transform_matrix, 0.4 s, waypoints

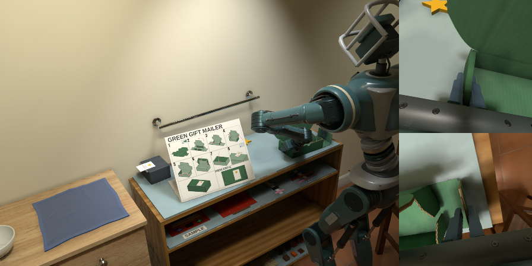R 413 -182 807, -1 5 -100, -6 -100 -4, 12. L 446 80 792, 72 -4 -69, -6 -100 0, 9. Base. Camera -778 1234 1765, 79 -42 -46, -50 -86 -7
right matrix: 0.998 -0.063 -0.006 0.413 -0.063 -0.997 0.045 -0.182 -0.009 -0.045 -0.999 0.807; gripper: 0.012
left matrix: 0.693 -0.063 0.718 0.446 -0.046 -0.998 -0.043 0.080 0.719 -0.003 -0.695 0.792; gripper: 0.009
base: 0.000 0.000 0.000

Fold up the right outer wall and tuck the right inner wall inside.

right matrix: 0.998 -0.062 -0.007 0.414 -0.062 -0.997 0.047 -0.181 -0.010 -0.047 -0.999 0.807; gripper: 0.000
left matrix: 0.684 -0.062 0.727 0.447 -0.044 -0.998 -0.043 0.078 0.728 -0.003 -0.686 0.785; gripper: 0.000
